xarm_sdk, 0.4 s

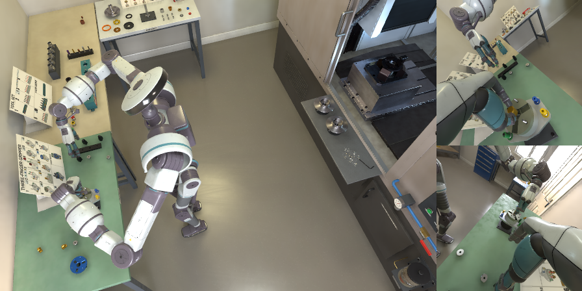R 543 -270 193, 0 0 -100, 8 100 0, 106, tips 21 -7 154, 30 117 157, 6 122 155. L 552 27 160, 9 -1 -100, -1 100 -1, 6, tips 21 -39 153, 24 -76 155, 9 -56 79. Base. Camera -76 993 1805, -11 -52 -84, -96 28 -5
right.set_servo_cartesian([542.9, -269.9, 192.7, 179.9, -0.1, 175.4])
right.set_gripper_position(754)
right.move_thumb(21.0, -6.8, 153.6)
right.move_index(29.6, 116.6, 157.2)
right.move_middle(5.7, 121.7, 154.9)
left.set_servo_cartesian([552.0, 27.4, 159.7, -179.6, 5.1, -179.1])
left.set_gripper_position(44)
left.move_thumb(21.5, -39.2, 152.8)
left.move_index(24.2, -75.7, 154.6)
left.move_middle(8.9, -55.7, 78.9)
base.move(0.0, 0.0, 0.0)

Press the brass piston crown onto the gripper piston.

right.set_servo_cartesian([543.1, -269.9, 192.6, 179.9, -0.1, 175.4])
right.set_gripper_position(757)
right.move_thumb(21.1, -6.7, 153.7)
right.move_index(29.7, 121.9, 154.8)
right.move_middle(5.8, 121.9, 154.9)
left.set_servo_cartesian([552.2, 27.4, 150.8, -179.6, 5.1, -179.1])
left.set_gripper_position(0)
left.move_thumb(23.5, -46.2, 150.8)
left.move_index(25.0, -69.2, 152.8)
left.move_middle(8.9, -55.0, 79.5)
base.move(0.0, 0.1, 0.0)
